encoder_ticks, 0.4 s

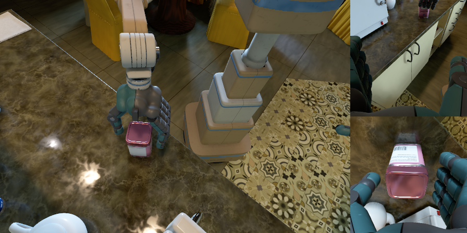R joints 3 67 95 -117 82 103, 455 -577 115, 21 -4 -98, 14 99 -1, 108, tips 0 -69 180, 43 65 184, 14 65 184, -14 65 184, -43 65 184. L joints 49 12 52 81 -93 8, 634 -1 217, -9 -91 -40, -99 10 -2, 156, tips 0 97 180, 43 -93 183, 14 -93 183, -14 -93 183, -43 -93 183. Torso joints 670. Camera 750 -543 658, -53 12 -84, 10 99 9
2080,2806,3131,722,2986,3224,108,0,-69,180,43,65,184,14,65,184,-14,65,184,-43,65,184,2608,2188,2636,2968,992,2134,156,0,97,180,43,-93,183,14,-93,183,-14,-93,183,-43,-93,183,670

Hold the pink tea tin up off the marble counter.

1846,2838,3244,604,2574,3329,108,0,-68,180,43,65,184,14,65,184,-14,65,184,-43,65,184,2612,2188,2628,2967,993,2130,156,0,97,180,43,-93,183,14,-93,183,-14,-93,183,-43,-93,183,670
